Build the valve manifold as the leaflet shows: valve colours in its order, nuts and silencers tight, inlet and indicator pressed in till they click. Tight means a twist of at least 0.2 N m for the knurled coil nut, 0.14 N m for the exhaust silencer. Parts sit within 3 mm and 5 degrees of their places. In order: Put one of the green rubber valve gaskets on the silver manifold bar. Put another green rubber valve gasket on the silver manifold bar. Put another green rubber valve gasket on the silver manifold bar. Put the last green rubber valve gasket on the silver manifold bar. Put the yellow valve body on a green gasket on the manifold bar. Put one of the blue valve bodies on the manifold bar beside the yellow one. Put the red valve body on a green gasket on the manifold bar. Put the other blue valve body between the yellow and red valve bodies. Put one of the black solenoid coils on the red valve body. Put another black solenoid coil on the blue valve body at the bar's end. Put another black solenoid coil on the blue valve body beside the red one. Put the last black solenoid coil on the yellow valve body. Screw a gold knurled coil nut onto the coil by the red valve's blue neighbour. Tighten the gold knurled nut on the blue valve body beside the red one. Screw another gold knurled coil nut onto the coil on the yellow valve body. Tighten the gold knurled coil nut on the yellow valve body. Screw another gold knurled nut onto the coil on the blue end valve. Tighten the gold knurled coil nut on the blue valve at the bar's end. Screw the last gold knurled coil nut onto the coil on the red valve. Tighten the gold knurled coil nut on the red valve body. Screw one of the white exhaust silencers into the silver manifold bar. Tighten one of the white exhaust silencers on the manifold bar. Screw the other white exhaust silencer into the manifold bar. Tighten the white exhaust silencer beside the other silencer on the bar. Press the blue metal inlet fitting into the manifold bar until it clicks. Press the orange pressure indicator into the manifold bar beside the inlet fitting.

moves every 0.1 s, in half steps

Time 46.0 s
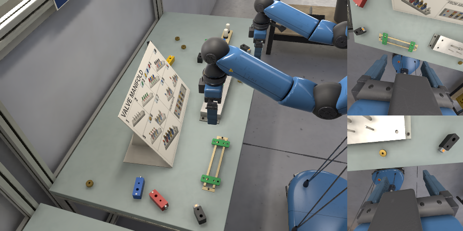C547 R574711529500600500520500598094e640666485 L516681414500600500520500598094e586646385

hold
R507496504500502500500
R519492508500504500500
R534486515500508500500
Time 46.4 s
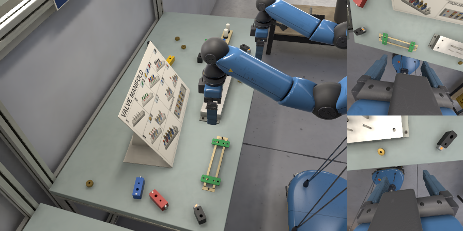C547 R577710530500600500522500597094e641666485 L515681414500600500520500598094e586646385

R547480521500512500500
R544482519500512500500
R531488513500508500500
R518494507500504500500
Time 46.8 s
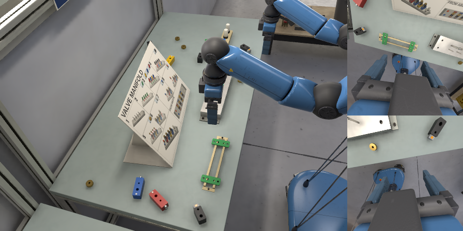C547 R585707534500600500530500596094e645667484 L516681414500600500520500598094e586646385

hold
hold
hold
hold
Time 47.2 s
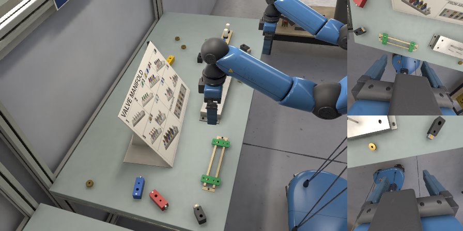C547 R585707534500600500530500595094e646667484 L515681414500600500520500598094e586646385

B501498502
B504491509
B509483518
L499500504 B514475526
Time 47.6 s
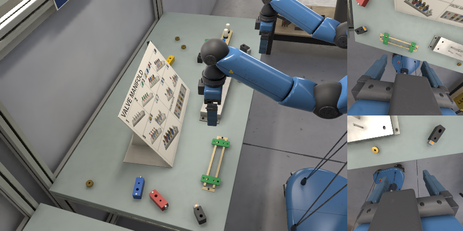C547 R579706535499600501526500597094e642667488 L515680412500600500516500599094e586646387

B518467533
B522460540
B525454547
B528449553
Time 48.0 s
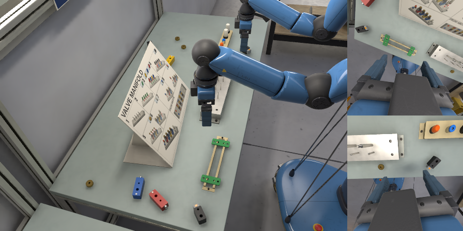C547 R557707542500600500513500599094e627667501 L508681412500600500503500600094e583646395

B531446557
B533444559
B534442561
B533441562
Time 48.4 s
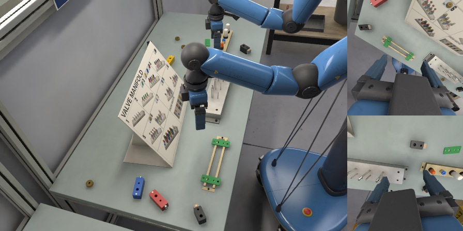C547 R525707545500600500495500600094e602667518 L501681409500600500484500599094e578646405

B533442561
B532444558
B530447555
B527452551
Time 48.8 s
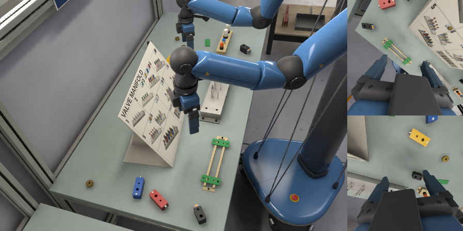C547 R493707544500600500477500597094e574667530 L494681405500600500467500594094e570646415

B524457545
B520463538
B516470531
B511479523
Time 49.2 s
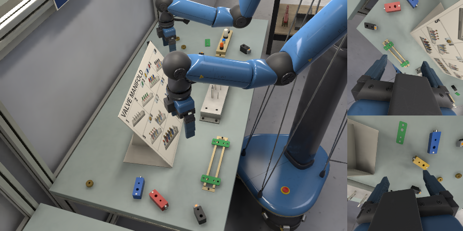C547 R476707540500600500468500595094e554667535 L490681402500600500458500591094e565646420

B507486514
hold
hold
hold
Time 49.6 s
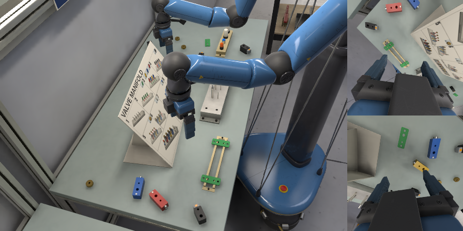C547 R472707538500600500465500594094e550667536 L490681401500600500456500590094e563646421

hold
hold
hold
R504490485500502500460 L505508491500498500500
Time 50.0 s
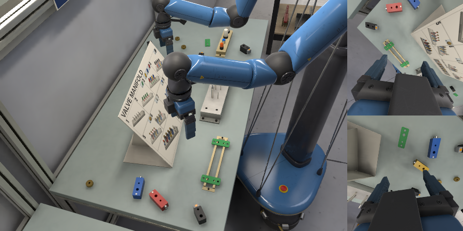C547 R472707538500600500466500594094e550667536 L490681401500600500456500590094e563646421

R515480466500506500460 L518518476500494500500
R531482432500512500460 L536534454500488500500
R543492401500516500500 L547546437500484500500
R549498388500518500460 L553554430500482500500
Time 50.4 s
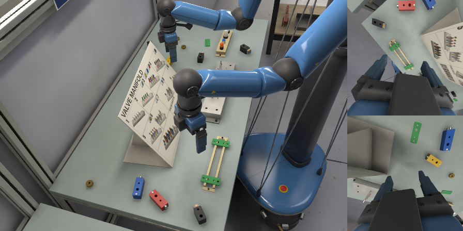C547 R479704521499600500475500597064e554668532 L498689390500600500447500585094e569650418

R548502386500518500474 L553554427500482500500
R547506388498518499500 L552554429500482500500
R545508389498518499500 L551554433499482502500
R545506389498518499500 L546548442499484502500
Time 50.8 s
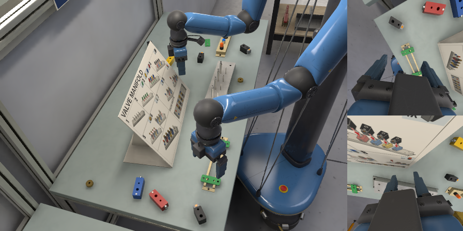C547 R490705496499600501489499599045e560669528 L510701374500600500436500577094e578655413

R548504386498520499500 L538540451500486500500
R548504386498520499500 L527528465498490499500
R548504386497518500500 L516516477
R547506388497518500500 L506506489500498500500
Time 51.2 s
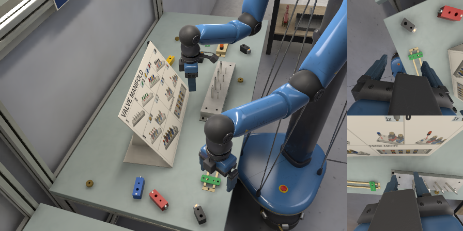C547 R501706472499600501503500600045e560669522 L515707368500600500431500573094e581656411

R545506387498520499500
R546504385498520499500
R548504386498518499500
R548506386498518499500
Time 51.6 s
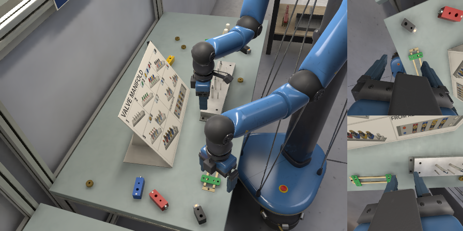C547 R511707447500600501518499598045e558666511 L515707368500600500431500572094e581656411

R545514389497518500500
R539540403499516502500
R532568420500514500500
R521586447498510499500
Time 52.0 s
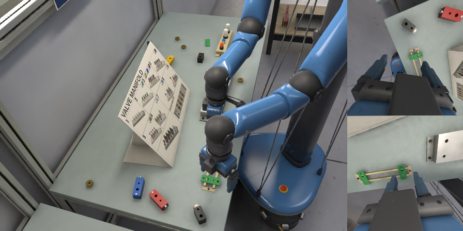C547 R519718427500600501529499596045e557661498 L515707367500600500431500572094e582656411

R510590472
R505570488
R500542497
R498520499
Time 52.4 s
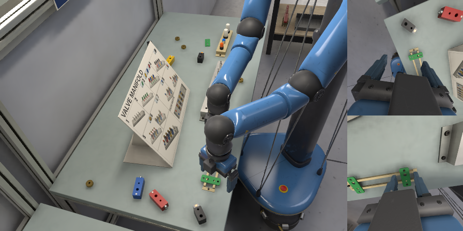C547 R520732425500600501530499595045e556659495 L514707368500600500431500572094e581656411

R500506500
hold
hold
R500510500500502500500
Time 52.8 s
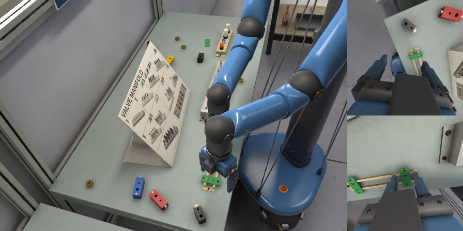C547 R520732425500600500530500595045e556659495 L515707368500600500431500572094e581656411

R501518498
R501518498
R500514500499500502460
R500508500499500502460
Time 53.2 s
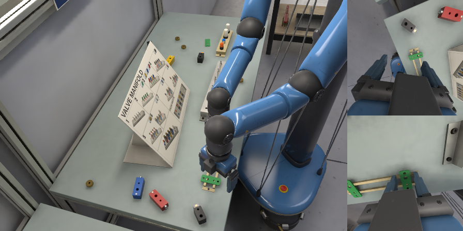C547 R520736425500600500531500595045e556659494 L515707368500600500431500572094e581656411

R502504501500500500460
hold
hold
R500500500500500500464
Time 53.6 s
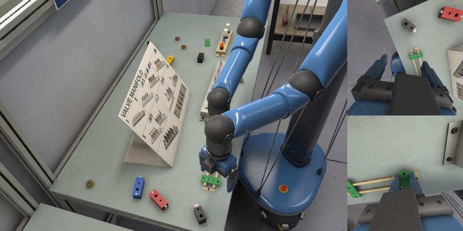C547 R520736425500600500531500595027e556659494 L515707368500600500431500572094e581656411

hold
hold
R500496500
R500480503
R501460511
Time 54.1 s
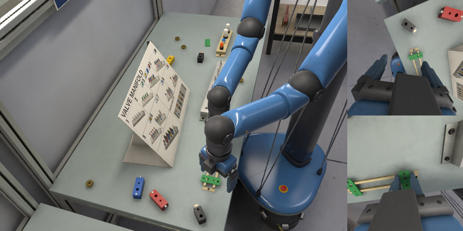C547 R520733425500600500531500595027e556659495 L515707367500600500431500572094e581656411

R502440535
R504428564
R508434587
R508446603
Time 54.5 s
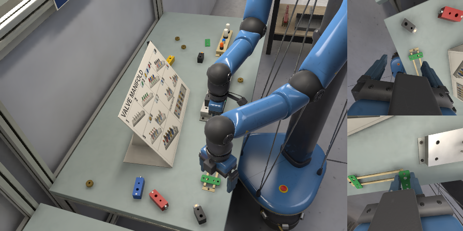C547 R521719440499600499531501595027e561666507 L515707368500600500431500572094e581656410

R506456609
R507464610
R508470613
R508474613
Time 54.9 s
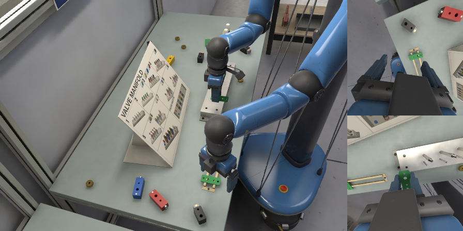C547 R522712461500600499531501595027e569670524 L515707368500600500431500572094e581656410

R509476614
R509480614
R507492607
R506504593
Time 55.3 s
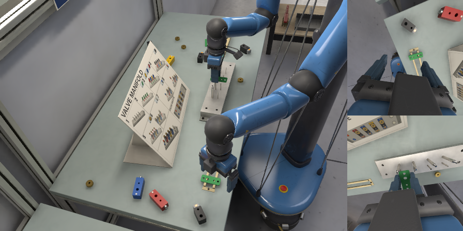C547 R524708488500600499531501595027e580671538 L515707368500600500431500572094e581656410

R504514561
R501518530
R499514510
hold
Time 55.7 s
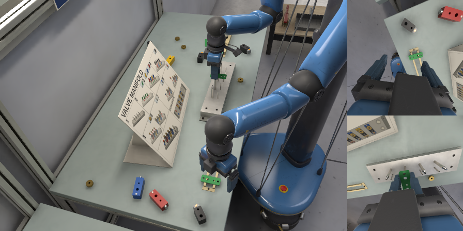C547 R524711494500600500531500595027e586671542 L515707368500600500431500572094e582656411

hold
hold
R502508501
R500516503
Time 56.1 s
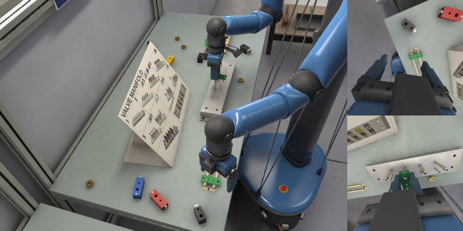C547 R524712494500600500531500595027e586671542 L515707368500600500431500572094e581656411

R500518503
R500518500
R500514497
R500512500
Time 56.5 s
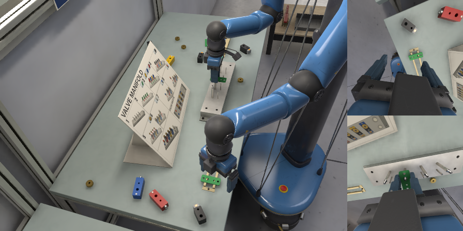C547 R524715494500600500531500595027e587671542 L515707368500600500431500572094e581656411

R500518500
R500528500
R502536501
R502542501
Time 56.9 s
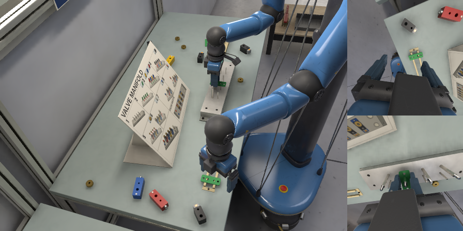C547 R524723494500600500531500595027e587670543 L515707368500600500431500572094e581656411

R500542500
R500536500
R500524500
R500514500
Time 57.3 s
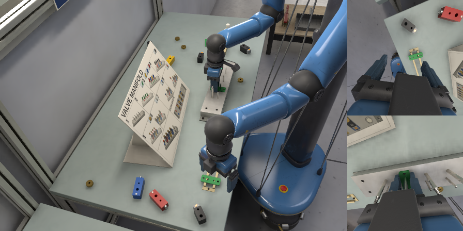C547 R524730494500600500531500595027e588670543 L515707368500600500431500572094e581656411

hold
hold
R502502501500500500510
hold
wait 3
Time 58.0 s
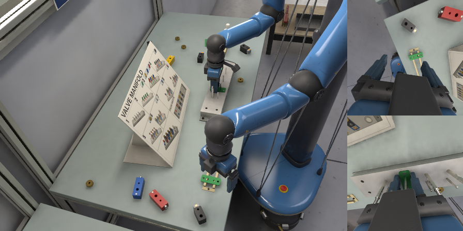C547 R524730494500600500531500595037e588670543 L515707368500600500431500572094e581656411

hold
R502498501
R502482501
R500458500
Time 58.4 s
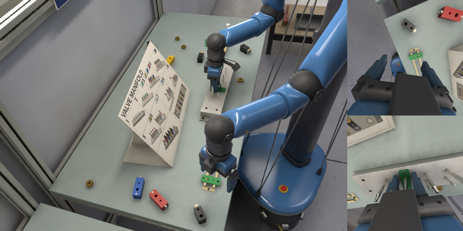C547 R524728494500600500531500595037e588670543 L515707368500600500431500572094e581656411

R499426502
R492404506500500500507
R475412521500498500500
R456434537
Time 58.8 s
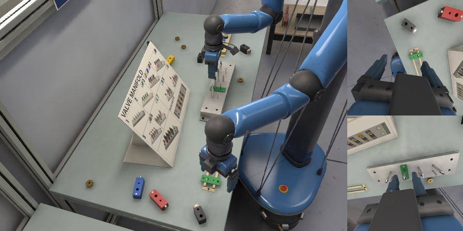C547 R521709497499600499530501595037e586671541 L515707368500600500431500572094e581656411

R437466557501496498500 L500500500
R420496571501492498500
R413518576500492500500
R413528576502494501500
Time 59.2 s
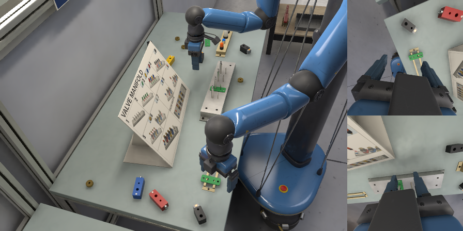C547 R504709512500600499525501597044e579671535 L515707368500600500431500572094e582656410

R415534577502494501500
R415536575502492501500
R413538570502492501500
R409538565502494501500
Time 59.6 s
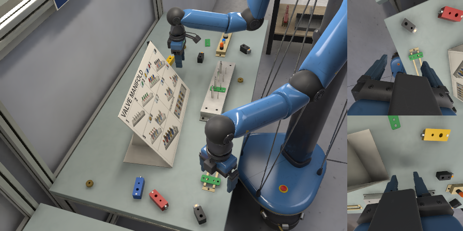C547 R485717528501600499520501598044e565671534 L515707368500600500431500572094e582656411

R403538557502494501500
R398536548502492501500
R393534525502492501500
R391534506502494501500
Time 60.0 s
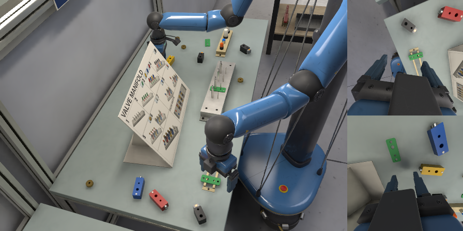C547 R462725535501600499515500599044e545665535 L515707368500600500431500572094e582656411

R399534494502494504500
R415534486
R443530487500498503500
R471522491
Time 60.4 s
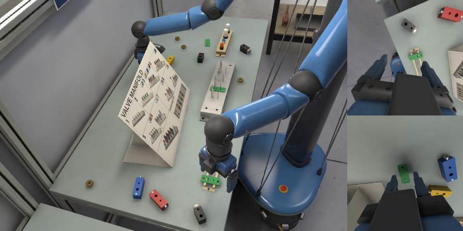C547 R447732533500600500512500599044e525655534 L514707368500600500431500572094e582656411

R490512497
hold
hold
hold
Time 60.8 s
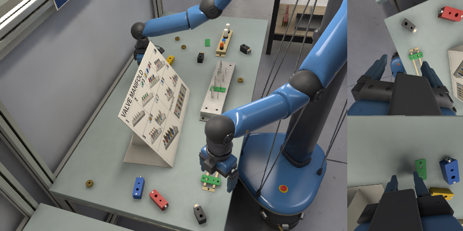C547 R446733533500600500512500599044e523654534 L515707368500600500431500572094e582656411

L500500500
hold
R500500500500498500494
R502490507
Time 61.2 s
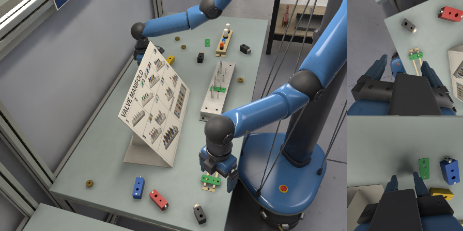C547 R446733533500600500511500599044e523654534 L515707368500600500431500572094e582656411

R506474518
R514470540500498500500
R518472562500496500500
R520486561500496497500
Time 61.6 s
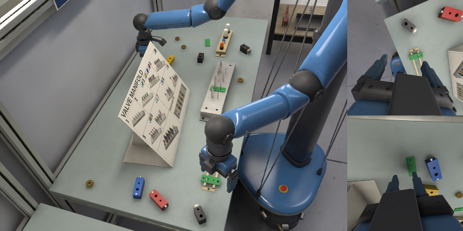C547 R448728541499600500510500600038e528657537 L515707367500600500431500572094e582656411

R514498540
R507504519
hold
hold
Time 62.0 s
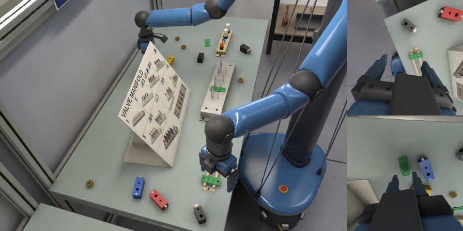C547 R450728547500600500509500600038e529657540 L515707368500600500431500572094e582656411

hold
hold
hold
R500512503
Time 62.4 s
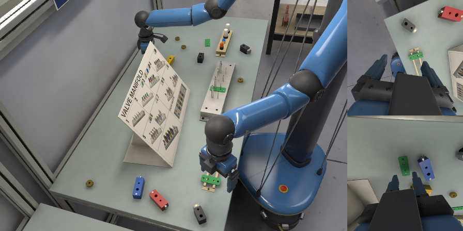C547 R450728547500600500509500600038e529657539 L515707368500600500431500572094e582656411

R499528502
R500540500
R501542498
R503534500
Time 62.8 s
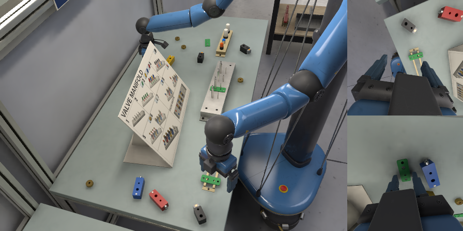C547 R450737547501600500509500600038e527656540 L515707368500600500431500572094e582656411

R502520501500498503461
R502508501
R500502500500500500500
hold
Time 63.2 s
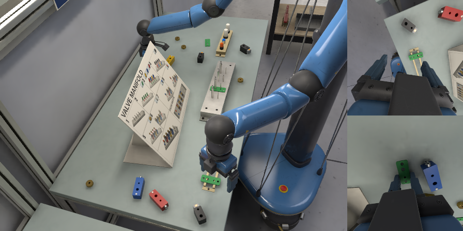C547 R450739547500600500508500600027e526656540 L515707368500600500431500572094e582656411

hold
hold
R503498500
R506484499
R512470495
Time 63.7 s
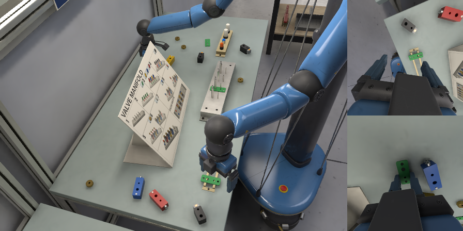C547 R451737547500600500508500600027e527656540 L515707368500600500431500572094e582656411

R538456479500504500500
R568450465500506500500
R587452458500506500500
R595456454498506499500
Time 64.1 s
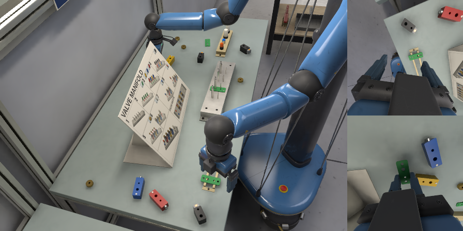C547 R463727541499600500512500599027e544665537 L515707368500600500431500572094e582656411

R597462453500508497500
R597466453500508497500
R598468451498506499500
R599470450498508499500
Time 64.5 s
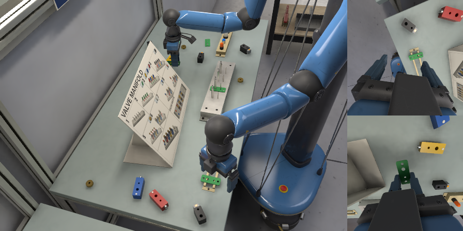C547 R484719530499600500517500599027e564670534 L515707368500600500431500572094e582656411

R599470450500508497500
R599470450501508498500
R599472450500508500500
R601474451498506499500
